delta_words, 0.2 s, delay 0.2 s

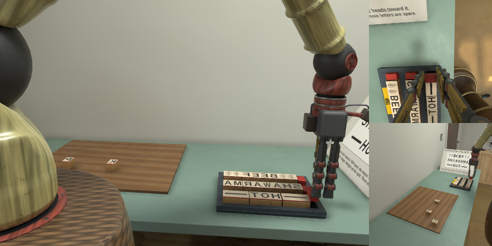R 308 318 687, -1 100 0, -12 0 -99, 32. Base. Camera 386, 0 25 97, 100 0 0

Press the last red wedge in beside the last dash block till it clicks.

R left 1 down 22 tipaway 0 close 9 B500500500
